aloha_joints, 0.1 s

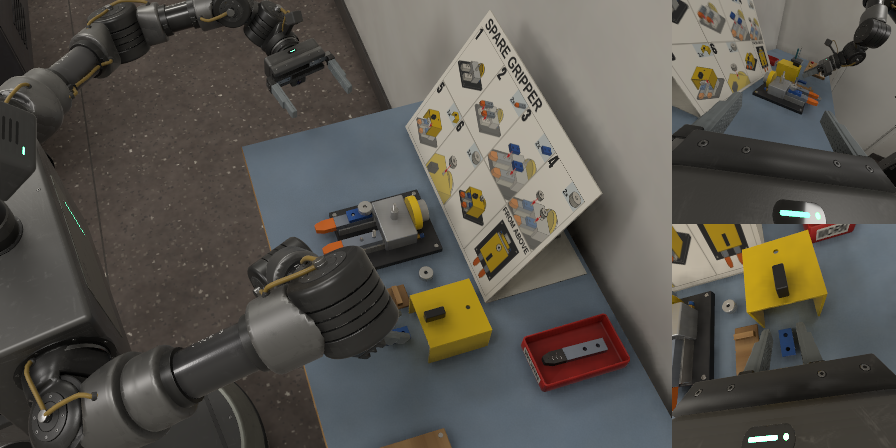R joints 119 14 -137 134 -68 -43 36, 539 -230 46, 71 -11 -69, -16 -99 0, 34. L joints 63 49 -55 77 -49 50 -130, 613 224 121, 10 -99 -12, -99 -10 5, 110. Torso joints 636. Base. Camera 263 -701 1190, 20 51 -84, 90 -43 -5
[1.107, 0.848, -0.965, 1.345, -0.850, 0.867, -2.266, 1.00, 2.074, 0.252, -2.389, 2.333, -1.191, -0.754, 0.620, 0.31, 0.636, 0.000, 0.000, 0.000]

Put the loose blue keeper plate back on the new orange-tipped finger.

[1.107, 0.847, -0.966, 1.343, -0.851, 0.868, -2.266, 1.00, 2.058, 0.249, -2.394, 2.325, -1.191, -0.766, 0.621, 0.31, 0.636, 0.000, 0.000, 0.000]
